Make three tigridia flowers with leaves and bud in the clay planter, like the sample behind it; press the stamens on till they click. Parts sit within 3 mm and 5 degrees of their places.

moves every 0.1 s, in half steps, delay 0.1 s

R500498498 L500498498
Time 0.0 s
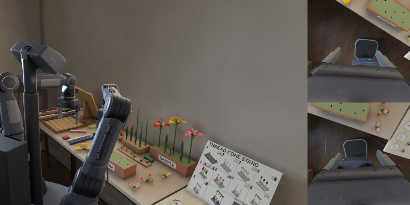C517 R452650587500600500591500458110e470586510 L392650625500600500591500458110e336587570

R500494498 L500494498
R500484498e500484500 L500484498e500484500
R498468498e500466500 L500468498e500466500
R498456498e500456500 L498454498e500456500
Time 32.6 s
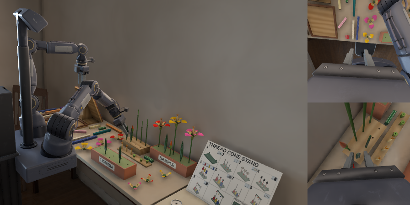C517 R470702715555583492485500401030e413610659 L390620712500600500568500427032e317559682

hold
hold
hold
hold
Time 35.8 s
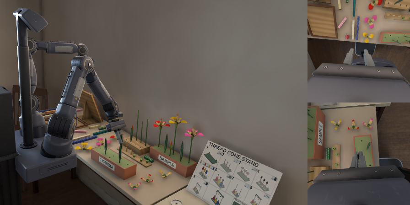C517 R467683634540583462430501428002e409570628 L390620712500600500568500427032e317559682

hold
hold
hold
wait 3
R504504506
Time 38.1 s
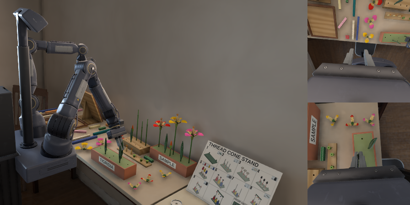C517 R468695634539583461430499428002e412577637 L390620712500600500568500427032e317559682

R500500498
R500500498
hold
hold
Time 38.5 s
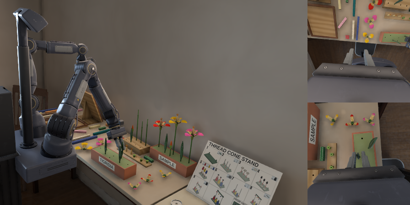C517 R468695634539583461430499428016e412578637 L390620712500600500568500427032e317559682

R492482504
R484466514e491478476
R478460520
R477460529500498500514
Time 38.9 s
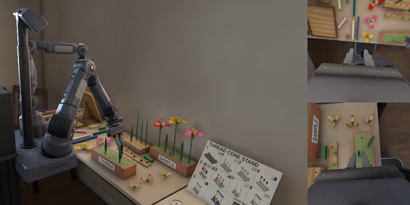C517 R466690636539583461430499428016e411575635 L390620712499600500568500427032e317559682

R471466551498492498500
R468474573498488496500
R468482587496488496500
R468486595496488496500
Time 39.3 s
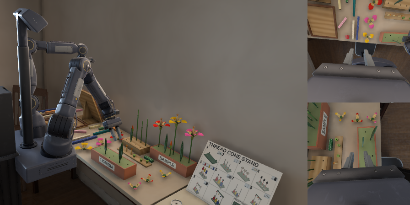C517 R460684649543582462435500424030e405573633 L390620712500600500568500427032e317559682

R472492601498486494500
R480498598498486494500
R492508598498486496500
R504514600498486496500
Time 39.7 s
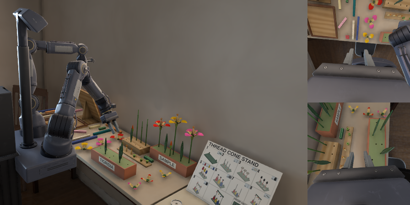C517 R455683671550579465443500418030e399579642 L390620712500600500568500427032e317559682

R514518602498486494500
R524520598498486494500
R538524591498486494500
R550526579500486494500
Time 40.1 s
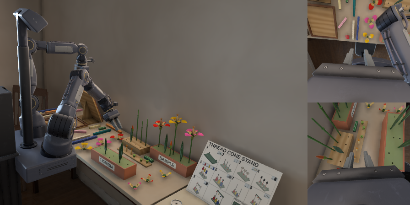C517 R460688696557576469452499412030e401598655 L390620712500600500568500427032e317559682

R555524561500488496500
R553522545500490498500
R541516527
R526510515502498498500
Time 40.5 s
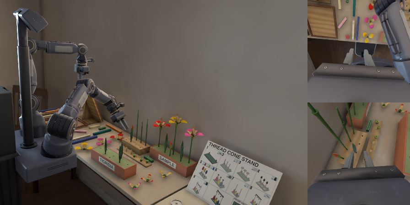C517 R469692706560575472458499409030e407608660 L390620712500600500568500427032e317559682

R512502506
hold
hold
hold
hold
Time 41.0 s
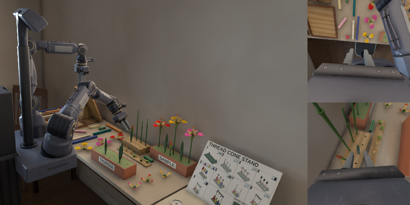C517 R472693708561574473459500409030e409612661 L390620712500600500568500427032e317559682

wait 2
R510510494
R520522490
R526530487
R528532487500500500500
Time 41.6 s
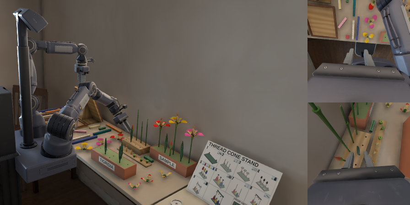C517 R474696707561574473459500409030e410613661 L390620712500600500568500427032e317559682

R524526487
R516518492
R506508494
hold
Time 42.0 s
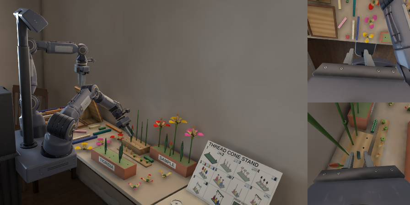C517 R479702705561574472458500409030e413617661 L390620712500600500568500427032e317559682

hold
R500496498500500500470
hold
hold
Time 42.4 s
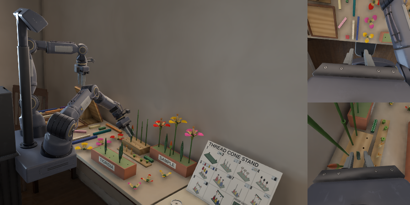C517 R479702705561574472459500409030e413617661 L390620712500600500568500427032e317559682

hold
hold
hold
hold
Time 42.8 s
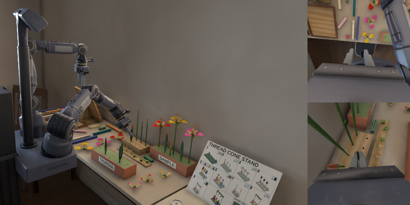C517 R479702705561574472458500409003e413617661 L390620712500600500568500427032e317559682

hold
hold
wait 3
R500482498
R500462498
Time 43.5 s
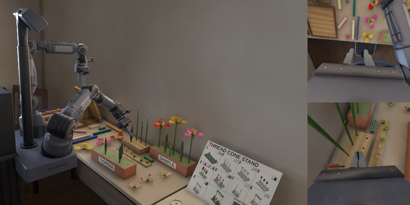C517 R479701705561574472458500409002e413616661 L390620712500600500568500427032e317559682

R500446498
R498442494e504462486
R492444482500502500500
R483450466500506500500
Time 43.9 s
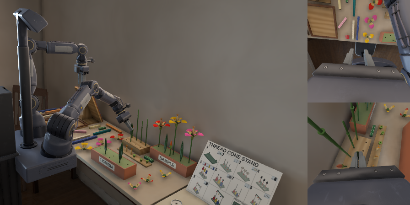C517 R479690705561574472459500409002e413610659 L390620712500600500568500427032e317559682

R469452447500512500500
R456454427500516500500
R450462415500518500500
R446476413500518500500
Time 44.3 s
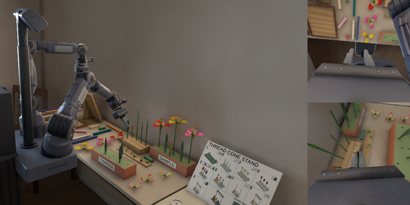C517 R471681692558574468451501413002e408596653 L390620712500600500568500427032e317559682

R442492411500520500500
R440504413500520500500
R436512415498520502500
R436516419500518502500
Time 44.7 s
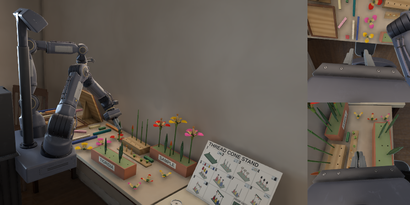C517 R459679674553575460439501421002e400585646 L390620712500600500568500427032e317559682

R447516431500516500500
R457514443500512500500
R469510459500508500500
R479504472
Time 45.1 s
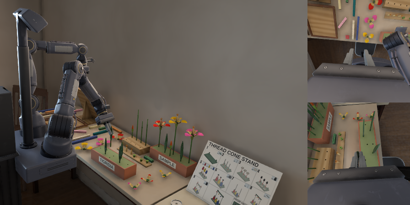C517 R448683661549575455431501427002e394580643 L390620712500600500568500427032e317559682

R490502486500502500500
hold
hold
hold
hold
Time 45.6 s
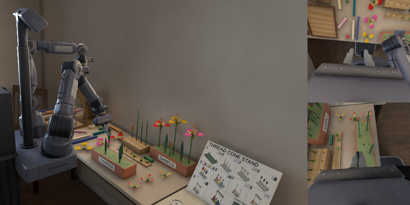C517 R446683658548575454430501428002e392579642 L390620712500600500568500427032e317559682

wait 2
R496500494
R492504490
R492504490
R494504492
R496504494
